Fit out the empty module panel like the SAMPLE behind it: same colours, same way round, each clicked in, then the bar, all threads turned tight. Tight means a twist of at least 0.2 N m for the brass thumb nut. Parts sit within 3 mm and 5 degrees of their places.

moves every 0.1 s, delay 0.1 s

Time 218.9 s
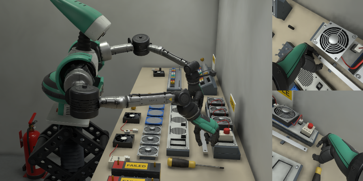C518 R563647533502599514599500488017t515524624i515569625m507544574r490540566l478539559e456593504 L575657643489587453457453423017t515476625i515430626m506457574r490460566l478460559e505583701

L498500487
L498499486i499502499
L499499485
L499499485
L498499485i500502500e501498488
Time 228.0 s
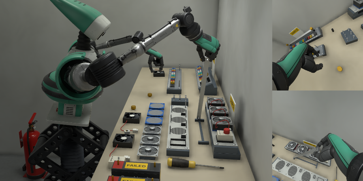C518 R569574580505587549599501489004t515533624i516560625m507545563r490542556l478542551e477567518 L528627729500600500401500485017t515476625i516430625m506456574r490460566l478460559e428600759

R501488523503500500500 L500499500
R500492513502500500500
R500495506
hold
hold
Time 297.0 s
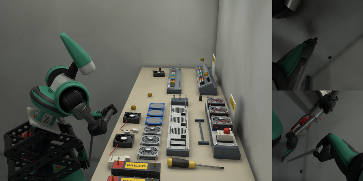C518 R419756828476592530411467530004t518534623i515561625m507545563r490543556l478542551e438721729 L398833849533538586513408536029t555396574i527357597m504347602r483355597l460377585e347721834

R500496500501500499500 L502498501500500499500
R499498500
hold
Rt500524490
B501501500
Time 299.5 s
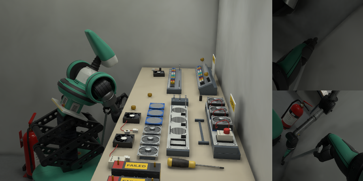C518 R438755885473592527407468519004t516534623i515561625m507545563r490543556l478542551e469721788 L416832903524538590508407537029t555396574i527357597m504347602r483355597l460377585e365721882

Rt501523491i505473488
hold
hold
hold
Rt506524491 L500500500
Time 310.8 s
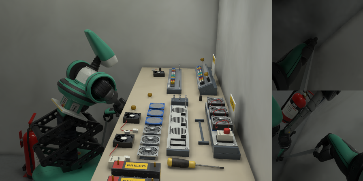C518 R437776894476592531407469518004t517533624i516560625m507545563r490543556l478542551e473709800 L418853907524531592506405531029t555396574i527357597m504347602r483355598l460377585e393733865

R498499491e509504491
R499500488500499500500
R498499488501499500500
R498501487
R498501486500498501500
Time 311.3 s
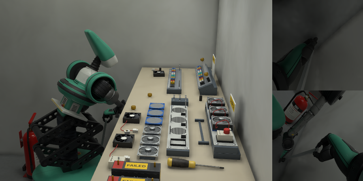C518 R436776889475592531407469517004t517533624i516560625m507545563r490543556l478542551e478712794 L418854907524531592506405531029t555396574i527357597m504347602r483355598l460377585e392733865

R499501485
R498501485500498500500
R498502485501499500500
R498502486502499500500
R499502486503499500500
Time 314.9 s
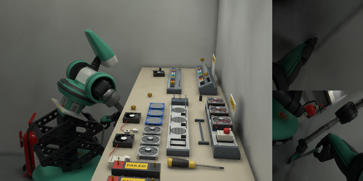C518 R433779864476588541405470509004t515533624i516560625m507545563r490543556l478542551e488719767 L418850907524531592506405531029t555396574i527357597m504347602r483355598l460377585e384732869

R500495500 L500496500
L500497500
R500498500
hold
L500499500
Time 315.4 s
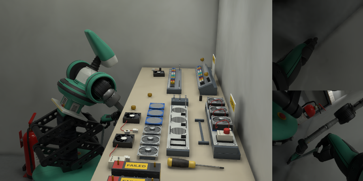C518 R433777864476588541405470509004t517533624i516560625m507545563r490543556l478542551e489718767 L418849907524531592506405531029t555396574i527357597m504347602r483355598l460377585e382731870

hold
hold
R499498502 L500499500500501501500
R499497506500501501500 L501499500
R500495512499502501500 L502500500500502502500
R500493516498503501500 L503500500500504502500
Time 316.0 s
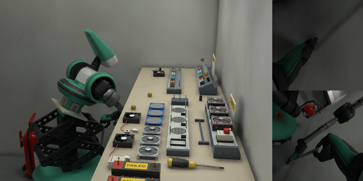C518 R433776866476588541405469510004t517533624i516560625m507545563r490543556l478542551e488718769 L418848907525531592508405530029t555396574i527357597m504347602r483355598l460377585e382731871

R501492519498503501500 L502500499500505502500
R501492521498504501500e498494518 L502499499500505501500
R502494521497504501500 L503499498501505502500
R502494521497504501500 L503500498501505502500
R502494521498504501500 L502500498500505502500
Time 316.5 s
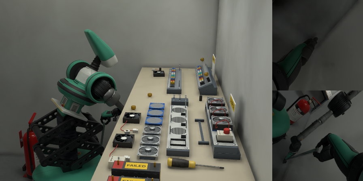C518 R434774876477589538407469517004t517533624i516560625m507545563r490543556l478542551e487716777 L420848907532532590514405529029t555396574i527357597m504347602r483355598l460377585e382731871

R503494522498504501500t502524491i505474488 L502500499500505502500
R503496522498504500500 L502500499501505502500
R504496521498504500500 L503500498501504502500
R504496521498504501500 L503499498500504502500
R505497520498504501500 L503500498500505501500
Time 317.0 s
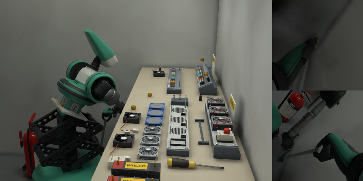C518 R436772887479591536409469525004t516533624i516560625m507545563r490543556l478542551e483714786 L421849906538532587519406526029t555396574i527357597m504347602r483355598l460377585e383731871

R504500517498503501500t502525490 L501501499500504501500
R503501513498503500500 L501502499500503501500
R502503507 L501503499
R501504502 L501505499
R500505500 L500506500
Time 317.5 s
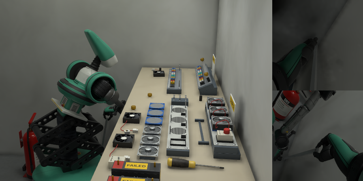C518 R438773894480592534410469531004t516533624i516560625m507545563r490543556l478542551e478712794 L422850905542533585522406525029t555396574i527357597m504347602r483355598l460377585e385731870

R499505500 L500505500
R499505500 L499505500
R500505500 L500505500
R501503500 L500504500
R501501500 L500502500
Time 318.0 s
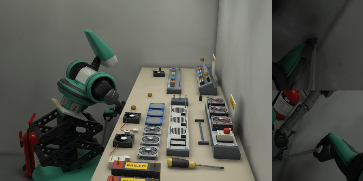C518 R437776894480592534410469531004t515533624i516560625m507545563r490543556l478542551e477712794 L422853905542533585522406525029t555396574i527357597m504347602r483355598l460377585e390733867

R500500500 L500501500
hold
hold
hold
R500499498
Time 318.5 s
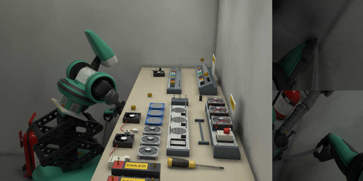C518 R437776894480592534410469531004t515533624i516560625m507545563r490543556l478542551e476712794 L422853905542533585522406525029t555396574i527357597m504347602r483355598l460377585e391733866

R499499496
R498500493501500500500
R497500492
R497500491501500501500e508502491
R497500490501500501500e508502491
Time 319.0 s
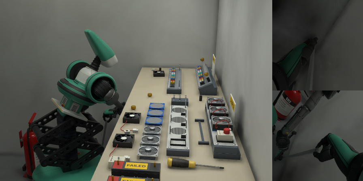C518 R436776891480591535410468530004t515533624i516560625m507545563r490543556l478542551e479714791 L422853905542533585522406525029t555396574i527357597m504347602r483355598l460377585e391733866

R497500489502499500500e507504488 L500500500
R496500487503499499500
R496501484504500499500
R495501481505500499500
R494502479505500499500
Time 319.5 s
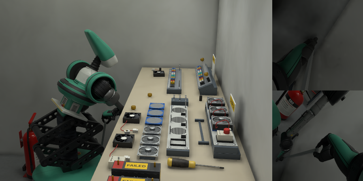C518 R435777884481590539410468528004t515533624i516560625m507545563r490543556l478542551e482716784 L422853905542533585522406525029t555396574i527357597m504347602r483355598l460377585e391733866

R493502478506500498500
R493503478506500498500
R493503479506500498500
R493504479506500499500
R494505479506500499500
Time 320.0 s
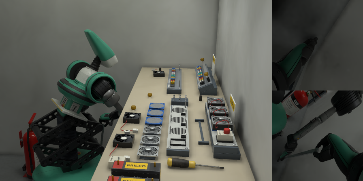C518 R431778873484585550408469525004t515533624i516560625m507545563r490543556l478542551e485721769 L422853905542533585522406525029t555396574i527357597m504347602r483355598l460377585e391733866

R494506479506500498500e503504478
R494506479506500498500
R493506479506499498500
R494506480506499499500
R495505484
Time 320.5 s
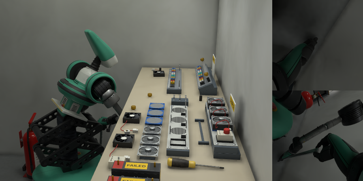C518 R427782862487580559407470521004t515533624i516560625m507545563r490543556l478542551e485723757 L422853905542533585522406525029t555396574i527357597m504347602r483355598l460377585e391733866

R496504487501499500500
R497501493497498500500
R499498497494498501500
R500496500493498501500
R500496500493498501500
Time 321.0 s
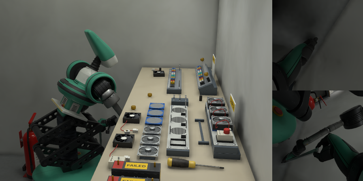C518 R426782859485583554407470521004t515533624i516560625m507545563r490543556l478542551e486722756 L422853905542533585522406525029t555396574i527357597m504347602r483355598l460377585e391733866

R499496500493497502500 L500499500
R500496501493497502500 L500498500
R500495501492497502500 L500497500
R500494501492497502500 L500496500
R500494500492497502500 L500495500
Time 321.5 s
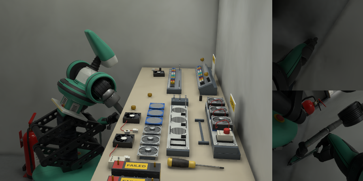C518 R426781859480589541407470520004t515533624i516560625m507545563r490543556l478542551e488720762 L422852905542533585522406525029t555396574i527357597m504347602r483355598l460377585e389733868

R500495500492497502500 L500495500
R500495501492497502500 L500495501
R500495500492498502500 L500495500
R499496500494498502500
R500497500496499501500 L500498500
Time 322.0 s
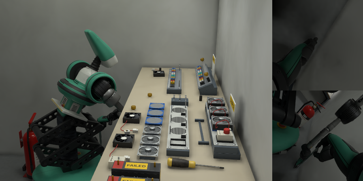C518 R426779858476593527407470520004t515533624i516560625m507545563r490543556l478542551e489718768 L422850905542533585522406525029t555396574i527357597m504347602r483355598l460377585e385732870

hold
hold
R499499500500499501500 L500499500
hold
hold
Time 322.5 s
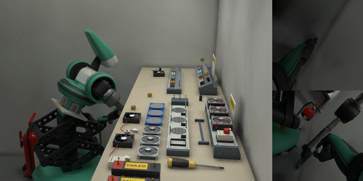C518 R426778858475594525407470520004t515533624i516560625m507545563r490543556l478542551e489718769 L422850905542533585522406525029t555396574i527357597m504347602r483355598l460377585e384731870

R501498503 L500499500500501500500
R502497507501501500500 L499499500500501499500
R504495513501502500500e501496509 L498499499500501498500
R506493518501502500500 L497500499500502497500
R507492522502502501500 L497500499499502496500
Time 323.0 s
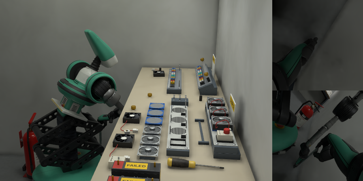C518 R428777863476593527407470522004t515533624i516560625m507545563r490543556l478542551e489717772 L421850905545531584520405525029t555396574i527357597m505347602r483355598l460377585e383731871

R507492524502503501500 L496500499499502496500
R507493524 L497499499499502496500
R508493524501503500500 L497499500499502496500
R508494524502503500500 L497500500500502496500
R508494525502503500500 L497500500500503496500
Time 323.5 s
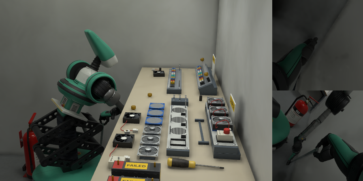C518 R432774876477592530408469525004t515533624i516560625m507545563r490543556l478542551e486716780 L420850905550530582514404526029t555396574i527357597m505347602r483355598l460377585e381731872

R507495525501503500500 L497500499499503496500
R508496525501503500500 L496500500499502496500
R507497524502503500500 L497500500499502496500
R507498522 L498500500499502496500
R505500516501502500500 L498501500
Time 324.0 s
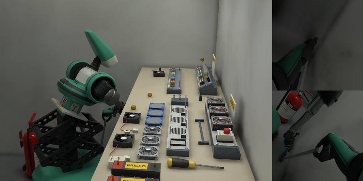C518 R436772889478592533410468529004t515533624i516560625m507545563r490543556l478542551e481713789 L418850904555527579508404527029t555396574i527357597m505347602r483355598l460377585e380730872

R504502511 L499503500500501498500
R502504505 L500504500
R500505502501501499500 L500505500m499498498
R500506500 L501506501m499496496
R500506500 L502506502m500495495
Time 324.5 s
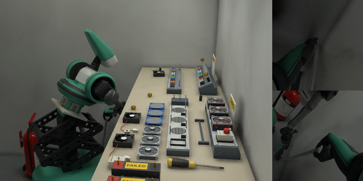C518 R437774892480592534410469530004t515533624i516560625m507545563r490543556l478542551e478713792 L417852903556530577509405531025t555396574i527357597m503355611r483355598l460377585e382731871

R500505501 Lm501490489
R500504502 L506501505m502485485
L507499506m503481480
L500501500500500500500m504479478
R500500501 L500501500500500500500m504476475
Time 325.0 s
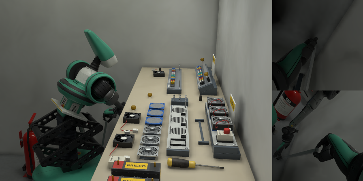C518 R437776892480592535410469530004t515533624i516560625m507545563r490543556l478542551e477714792 L416854902557538573512408538027t555396574i527357597m504350607r483355598l460377585e382730873

Lm501491488
Lm499500499
Lm498502502
Lm498503503
Re503496502 Lm497503503
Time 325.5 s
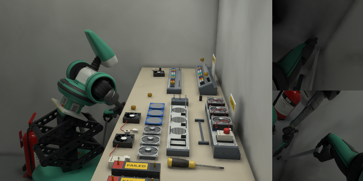C518 R437776892480592534410469530004t515533624i516560625m507545563r490543556l478542551e478714792 L416855902557537573513408537030t555396574i527357597m506345600r483355598l460377585e382731872

Re508491504 Lm497500499
R500499500e510488505 Lm500501500
Re510488505 Lm501497496
R499499499 Lm501501500
R499498499499502500500 L500498500m500496495
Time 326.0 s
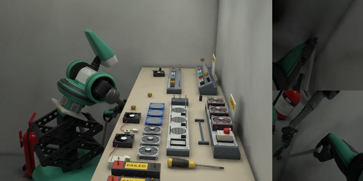C518 R437776892480592534410469530004t515533624i516560625m507545563r490543556l478542551e482709794 L416854903557535574511407535027t555396574i527357597m504350607r483355598l460377585e383731871

R498496498497504500500e508495499 L500496500
R498493498496506500500 L499494500
R496491497496508500500 L499493500
R495490496495509500500 L500493499500500501500
R495490496494510500500 L502493499501501502500m500501500
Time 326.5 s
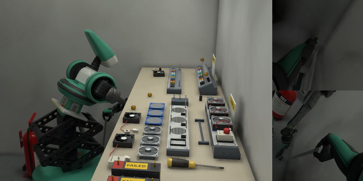C518 R436773891484594530414472543004t515533624i516560625m507545563r490543556l478542551e487705793 L416852902557535575511407535028t555396574i527357597m504349606r483355598l460377585e378729874

R495489496494511501500 L502495497501503503500m500497496
R496490496493511501500 L502497496500504504500
R496491496493511502500e511477508 L503499495500504505500
R495492498493512503500e509476510 L504499496501504505500
R495494498492514504500e506477511 L504499496502504506500m500501500
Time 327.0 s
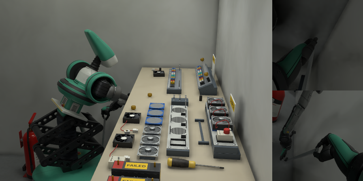C518 R434769889488597522424476561004t515533624i516560625m507545563r490543556l478542551e493697795 L417850901558538572519408533028t555396574i527357597m504350606r483355598l460377585e376728876

R501499501500500500500 L500500500500500500500m500497496
R500499500
hold
L499500500
Lm500501500
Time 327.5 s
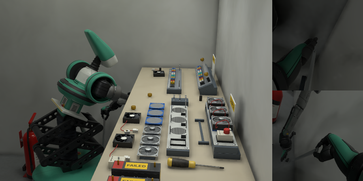C518 R433769888487597521425477562004t515533624i516560625m507545563r490543556l478542551e493696795 L418850900559538571520408533028t555396574i527357597m504350606r483355598l460377585e376728876

R500499500 Lm500497496
Re499506497
Re497510495
Re496513494
hold
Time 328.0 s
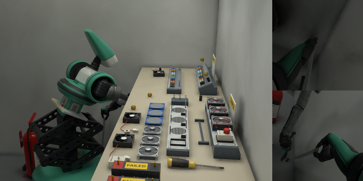C518 R433769889487597521425477561004t515533624i516560625m507545563r490543556l478542551e492699794 L418850900559538571520408533028t555396574i527357597m504350606r483355598l460377585e376728876

Lm500501500
Lm500497496
hold
hold
Re496509495
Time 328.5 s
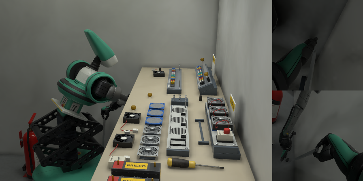C518 R433769888487597521425477561004t515533624i516560625m507545563r490543556l478542551e492699793 L418850900559538571521408533028t555396574i527357597m504350606r483355598l460377585e376728876

Re491520489
Re487527486
Re484528486
Re481526487
R501499500e478524489 Lm500501500
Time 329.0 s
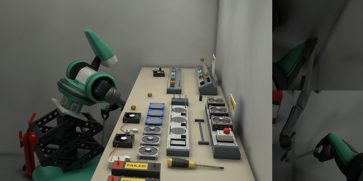C518 R433769888487597521425476561004t515533624i516560625m507545563r490543556l478542551e487709788 L417851900559538571521408533028t555396574i527357597m504350606r483355598l460377585e376728876

Re477522490 Lm500497496
Lm500496495
hold
R500499500
hold
